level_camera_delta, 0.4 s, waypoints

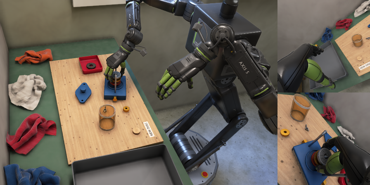R -42 826 1014, -2 100 0, -79 -2 -61, 47, tips 16 15 125, 24 77 125, 6 77 125, -10 43 55, -22 42 51. L 170 555 642, 0 100 0, 94 0 34, 96, tips 15 12 123, 21 -106 124, 4 -106 125, -13 -107 122, -28 -104 102. Base. Camera 926, 6 67 74, 100 -9 0

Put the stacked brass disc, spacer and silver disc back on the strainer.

R500503500500500500498t500499500i500501500m500501500r500499500l500500500 L500500500500500500500 B500500500
